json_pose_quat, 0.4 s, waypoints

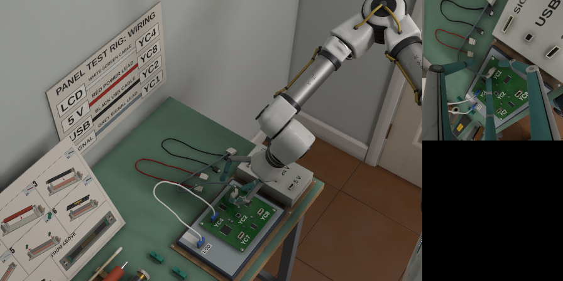R 513 -144 53, 43 8 -90, -90 15 -41, 57, tips 0 -51 199, 27 6 201, -25 2 203. Base. Camera 142 731 1437, 29 -56 -78, -89 -46 0
{"arm": {"position": [0.513, -0.144, 0.053], "rotation": [0.192, -0.640, 0.735, -0.112], "gripper": 0.057, "thumb": [0.000, -0.051, 0.199], "index": [0.027, 0.006, 0.201], "middle": [-0.025, 0.002, 0.203]}, "base": [0.000, 0.000, 0.000]}

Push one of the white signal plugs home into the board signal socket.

{"arm": {"position": [0.512, -0.139, 0.061], "gripper": 0.056, "thumb": [0.000, -0.052, 0.200], "index": [0.027, 0.009, 0.203], "middle": [-0.024, 0.003, 0.204]}}
